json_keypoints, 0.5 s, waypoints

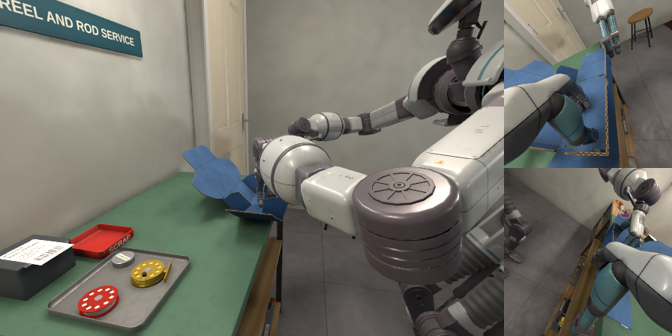R 567 -252 850, 1 0 -100, 2 100 0, 119, tips 21 -21 148, 30 137 149, 6 138 151. L 662 33 842, 0 0 -100, -40 92 1, 50, tips 21 -21 153, 30 -91 154, 6 -91 154. Base. Camera 518 856 1211, 23 -94 -27, -97 -23 -1
{"right": {"points": [565.5, -252.1, 969.6, 565.4, -321.4, 849.5, 568.7, -182.4, 849.8], "thumb": [21.2, -21.0, 147.8], "index": [29.9, 136.6, 149.5], "middle": [5.9, 137.9, 150.8]}, "left": {"points": [662.5, 32.7, 962.5, 648.5, 65.3, 842.7, 676.2, 1.2, 842.3], "thumb": [21.0, -21.0, 153.0], "index": [29.5, -91.4, 153.7], "middle": [5.7, -91.0, 153.9]}, "base": [0.0, 0.0, 0.000]}

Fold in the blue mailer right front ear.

{"right": {"points": [623.5, -227.9, 976.9, 617.0, -297.4, 857.1, 620.8, -158.4, 856.9], "thumb": [21.3, -21.0, 147.9], "index": [30.0, 137.4, 149.5], "middle": [5.7, 137.6, 151.0]}, "left": {"points": [662.0, 35.5, 942.8, 651.1, 60.9, 822.8, 672.8, 10.1, 822.8], "thumb": [21.0, -24.4, 153.0], "index": [29.5, -91.2, 154.4], "middle": [5.7, -92.0, 153.9]}}
